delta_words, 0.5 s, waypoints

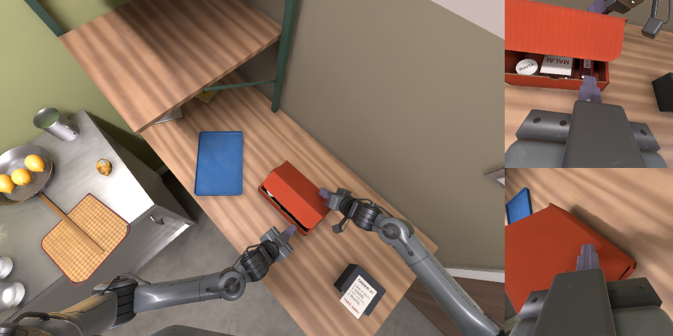R 275 806 213, -33 76 57, 92 39 1, 0. L 140 789 72, 65 54 53, 64 0 -77, 0. Base. Camera 929, 0 93 36, 100 0 0

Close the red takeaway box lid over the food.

R left 15 down 6 near 9 tipaway 0 open 1 L right 10 down 11 away 10 tipnear 1 tipleft 2 B500500500
